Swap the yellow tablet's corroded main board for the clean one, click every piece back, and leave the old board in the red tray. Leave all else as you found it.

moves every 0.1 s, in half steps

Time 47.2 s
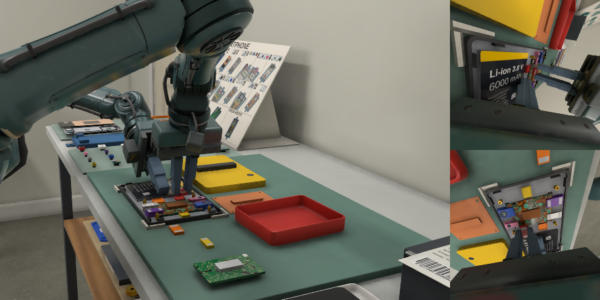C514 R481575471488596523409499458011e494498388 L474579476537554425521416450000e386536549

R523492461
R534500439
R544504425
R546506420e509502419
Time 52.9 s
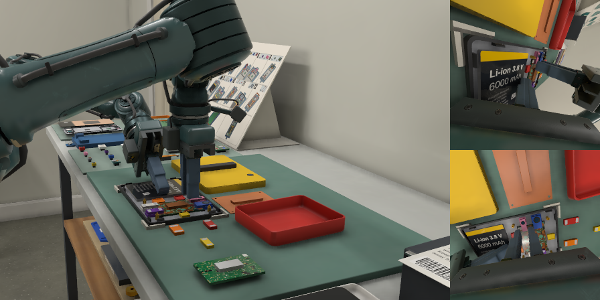C514 R485577469499600500542501409015e495506397 L474579476537554425521416450000e386536549

R503514501
hold
R501504502
R501504502500500500485
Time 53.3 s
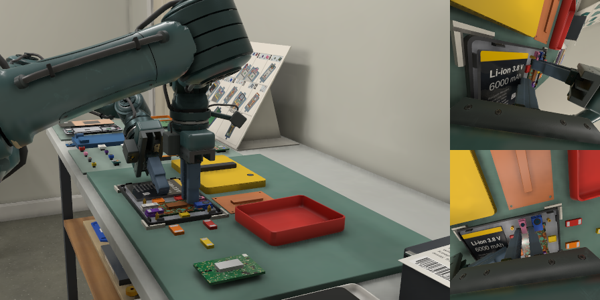C514 R485579469499600500542500409015e495507397 L474579476537554425521416450000e386536549

hold
R503502501
hold
R503500501
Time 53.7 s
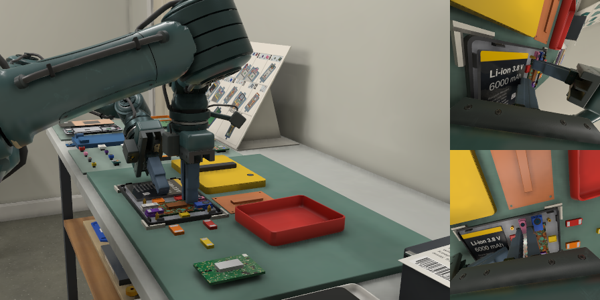C514 R485579469499600500542500409009e495507397 L474579476537554425521416450000e386536549

R503492501
R503486501
R503488501
hold
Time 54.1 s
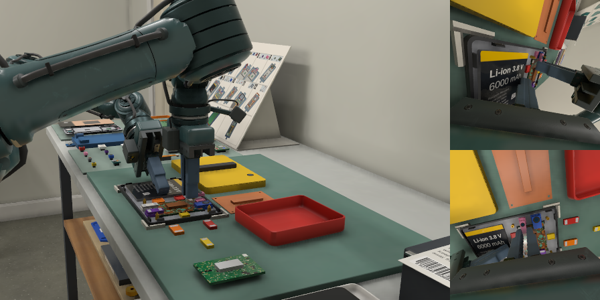C514 R485577469499600500542500409009e495506397 L474579476537554425521416450000e386536549

hold
hold
R506492493
R512482480
R524486452e512482448
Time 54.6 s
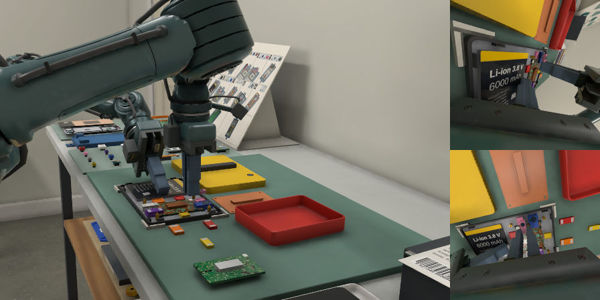C514 R486574467499600500542500409009e495505394 L474579476537554425521416450000e386536549

R534498422e519486422
R543502406499500503500e521494404
R545504401e517500399
R543512406e511506406
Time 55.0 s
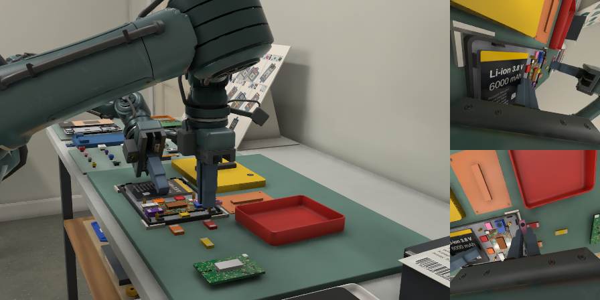C514 R493574450498600500542501409009e499503375 L474579476537554425521416450000e386536549

R536520422e506510422
R522530453
R509536484
R502530499
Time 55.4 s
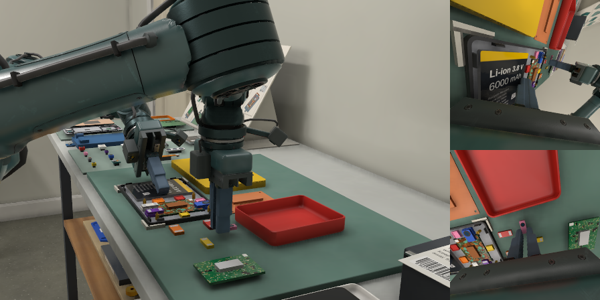C514 R498579436498600500542501409009e500506364 L474579476537554425521416450000e386536549

R501520504
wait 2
R503506501
R503502501
hold
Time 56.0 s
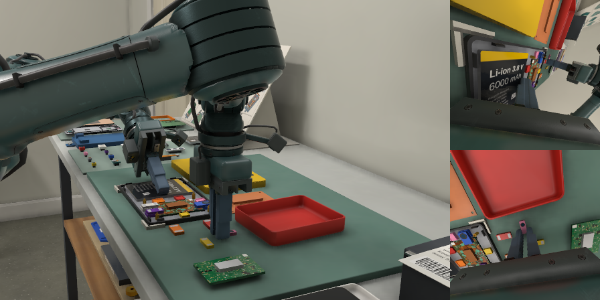C514 R498581436498600500542501409009e501507364 L474579476537554425521416450000e386536549

R503502501500500500510
hold
hold
hold
R501500504
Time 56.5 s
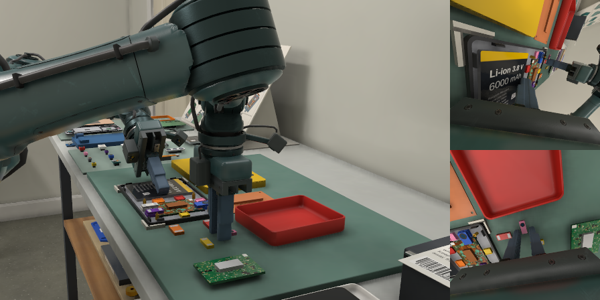C514 R498581436499600500542501409019e501507364 L474579476537554425521416450000e386536549

R501488504
R500474506498500501503
R493468522
R484468547
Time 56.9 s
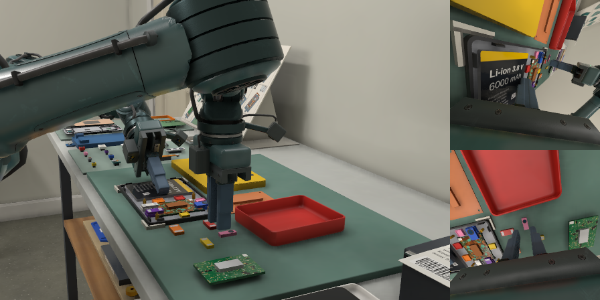C514 R498576438498600500542500409022e500505366 L474579476537554425521416450000e386536549

R474482570500500500500e491484566
R469496585e490492583
R467504586e488500584
R471506576e488506573
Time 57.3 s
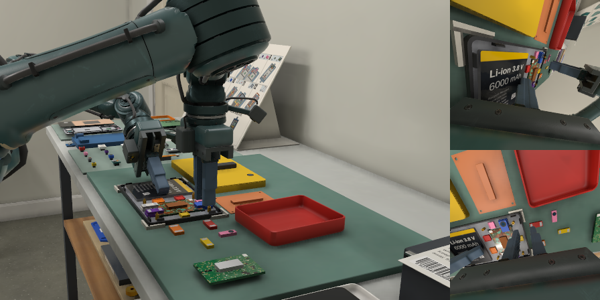C514 R491573454498600499542500409022e498503382 L474579476537554425521416450000e386536549

R481508555e490506551
R488512535
R496510517
hold
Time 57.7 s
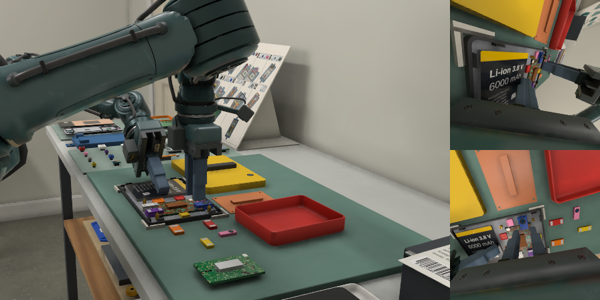C514 R487575462498600499542500409022e496504391 L474579476537554425521416450000e386536549

hold
hold
hold
R503514501
R503524501502500499500
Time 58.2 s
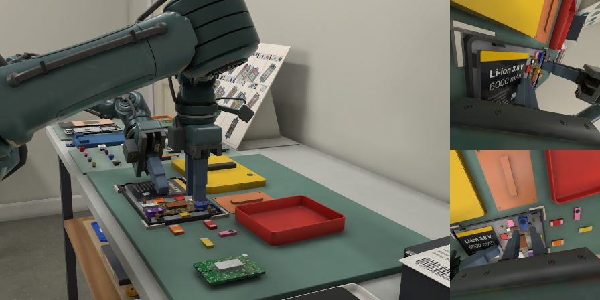C514 R488576462498600500542500409022e497505390 L474579476537554425521416450000e386536549

R503524501
R503514501
R503508501
hold
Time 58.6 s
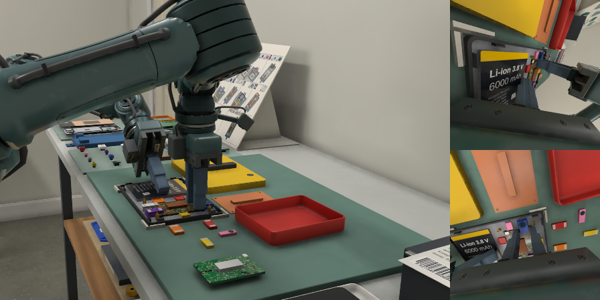C514 R488579462499600501542501409022e497506390 L474579476537554425521416450000e386536549

hold
R501502502498500501478
hold
hold
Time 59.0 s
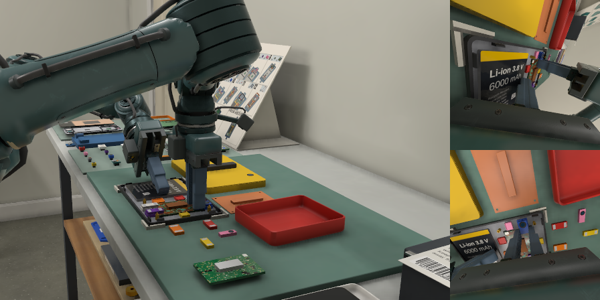C514 R488579462499600500542500409016e497506391 L474579476537554425521416450000e386536549

hold
hold
R503494501
R503486501
hold
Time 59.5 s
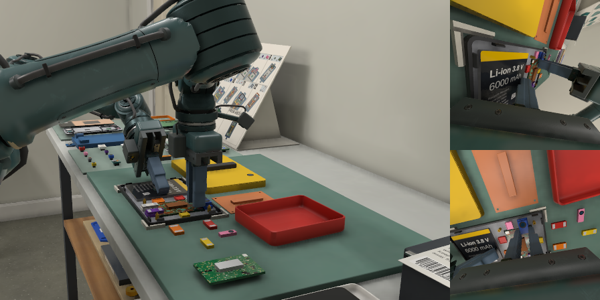C514 R488577462499600500542500409015e497506391 L474579476537554425521416450000e386536549

hold
R503502501
hold
R503500501
R504492499
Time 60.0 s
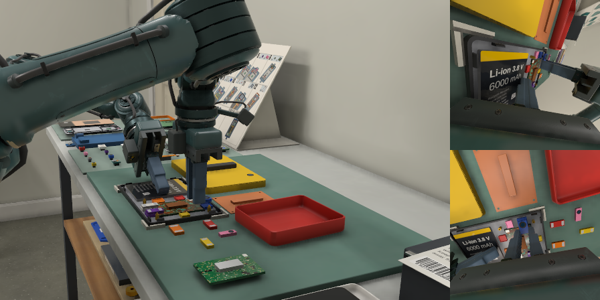C514 R488576462499600500542500409015e497505390 L474579476537554425521416450000e386536549

R508484488
R519486465
R528496440
R535502424e512494420
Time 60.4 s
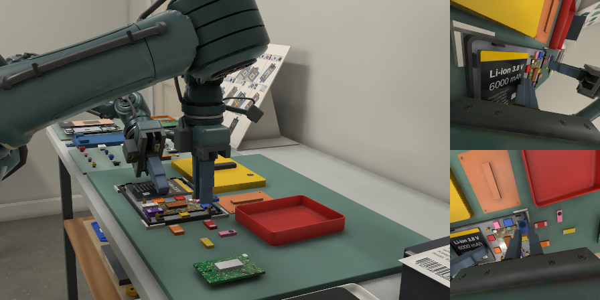C514 R491574455499600500542501409015e498504382 L474579476537554425521416450000e386536549

R538504416e508496415
R539504414e505500412
R538506415e503506413
R534514427e500512429
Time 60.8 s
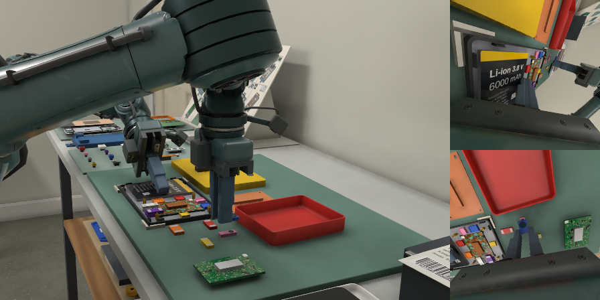C514 R499574436499600501542501409015e500504363 L474579476537554425521416450000e386536549

R528526444499500503500e499514447
R516532470e501514470
R507530491
R503524501
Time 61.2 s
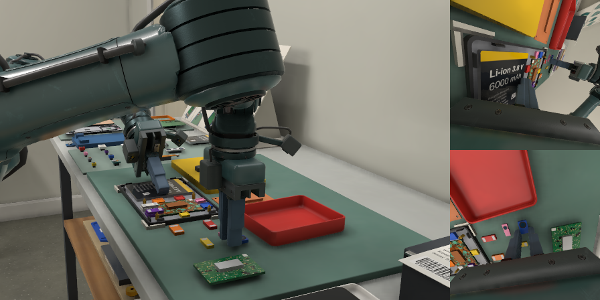C514 R502580428498600500542501409015e500507356 L474579476537554425521416450000e386536549

R501518502
hold
R501510502500500500500
hold
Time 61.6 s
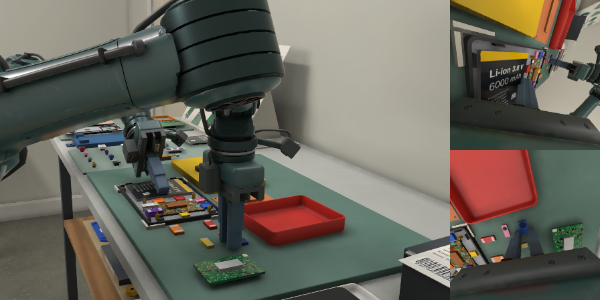C514 R502581428499600500542501409015e500507356 L474579476537554425521416450000e386536549

hold
R503506501
R503504501
hold
R503502501500500500510
hold
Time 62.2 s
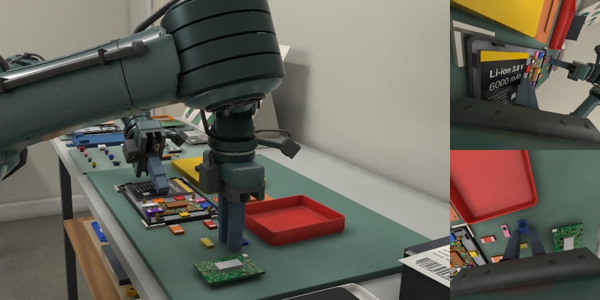C514 R502581428499600501542501409024e500507356 L474579476537554425521416450000e386536549

hold
hold
R501500502
R501486504
R498470507
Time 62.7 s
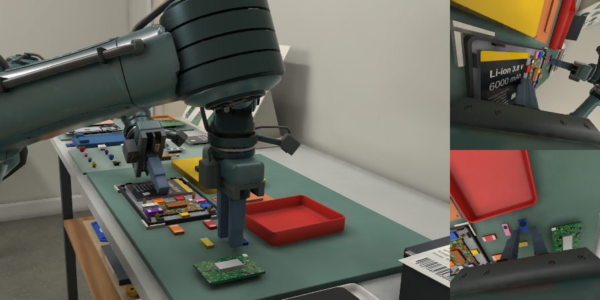C514 R502578428499600501542501409025e500507356 L474579476537554425521416450000e386536549

R480466527
R459472550
R441486568e497478570
R432498580500500500491e495480586
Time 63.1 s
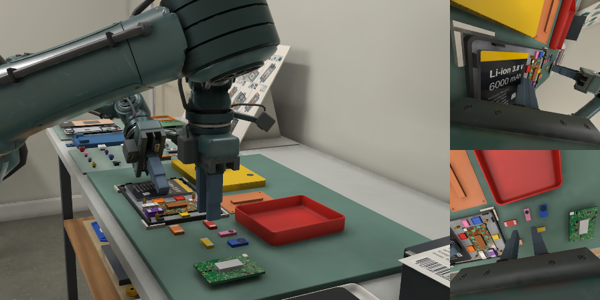C514 R494573437499600500542501409025e499502364 L474579476537554425521416450000e386536549

R428502584e491488594
R428502584e487492593
R432504578e483494588
R440504571e479498579
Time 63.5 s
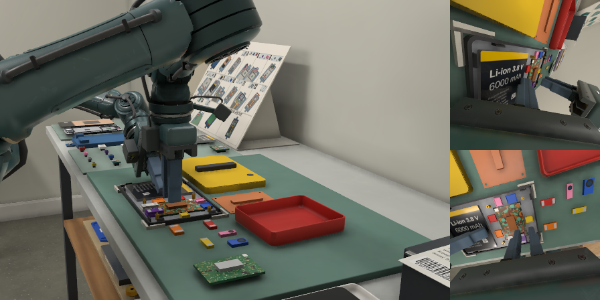C514 R478573455499600500542500409016e496500385 L474579476537554425521416450000e386536549

R456508553e482500559
R473510534e489504537
R489508515
hold
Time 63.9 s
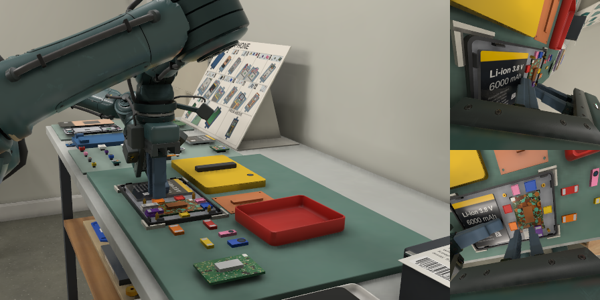C514 R471575462499600500542500409016e494500394 L474579476537554425521416450000e386536549

hold
hold
hold
R503514501
R503526501
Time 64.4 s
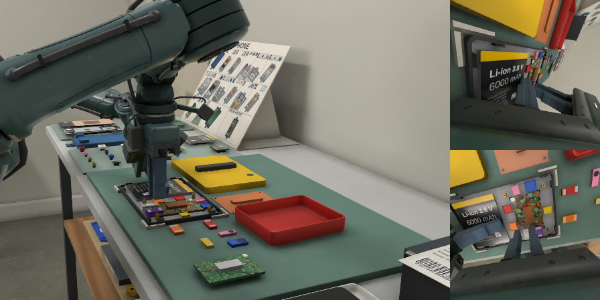C514 R471575462499600500542501409016e494501394 L474579476537554425521416450000e386536549

R502524499
R502516499
R503508501
hold
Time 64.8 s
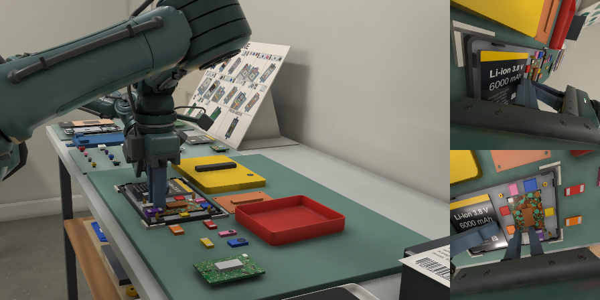C514 R471579462499600500542501409016e494503394 L474579476537554425521416450000e386536549

R503502501498500501483
hold
R503502501
hold
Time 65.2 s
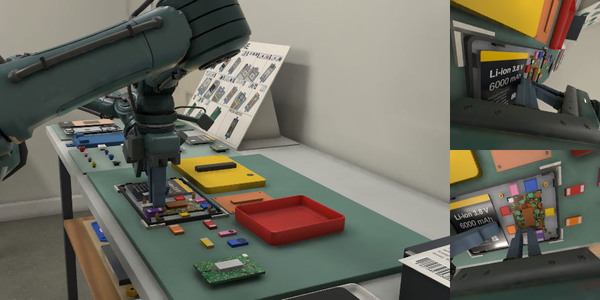C514 R471579462499600500542500409010e494503395 L474579476537554425521416450000e386536549

R503500501
R503494501
R503486501
R503484501
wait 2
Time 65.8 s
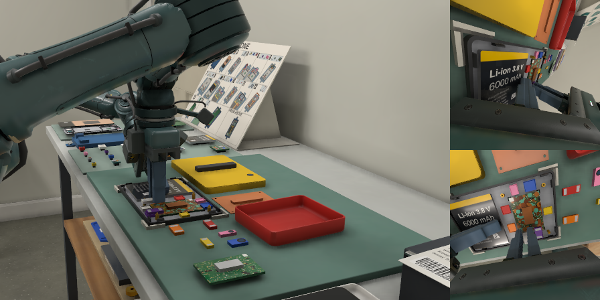C514 R471577462499600500542500409010e494502394 L474579476537554425521416450000e386536549

hold
R504492494
R506484483
R512486454
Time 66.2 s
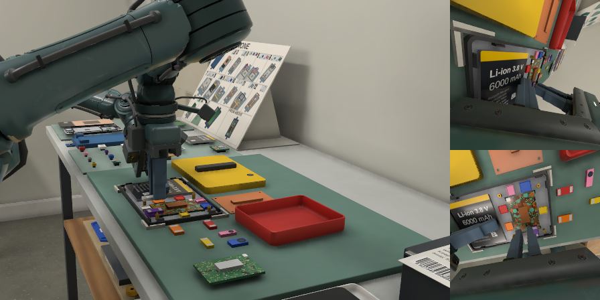C514 R472574459499600500542500409010e494501392 L474579476537554425521416450000e386536549

R517496429
R522500412501500502500e516490410
R524502407e512492403
R522510412
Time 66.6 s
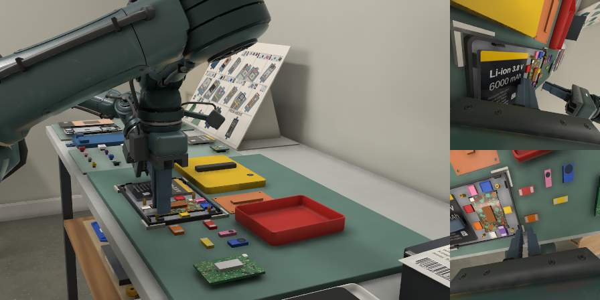C514 R475574442499600501542501409010e498499373 L474579476537554425521416450000e386536549

R517520427
R510530460
R506532487
R503526501
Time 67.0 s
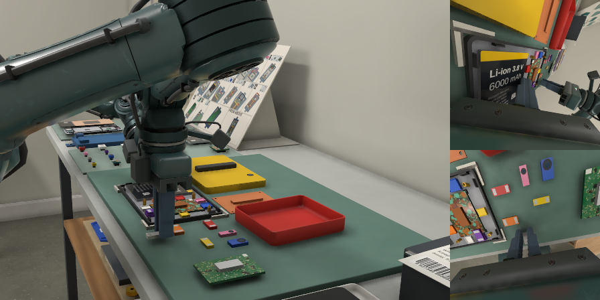C514 R478580432499600500542501409010e499502364 L474579476537554425521416450000e386536549

R501518504
R503510501
R503504501
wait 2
R503504501498500501510
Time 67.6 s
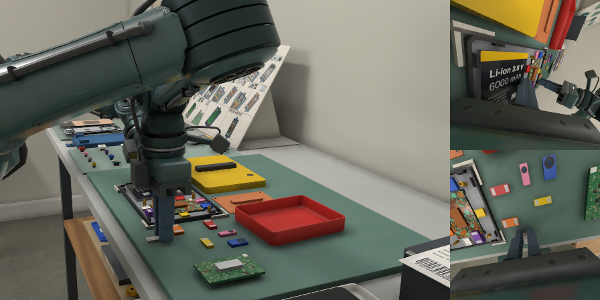C514 R477581432499600500542501409010e499503364 L474579476537554425521416450000e386536549

hold
hold
hold
R503496501
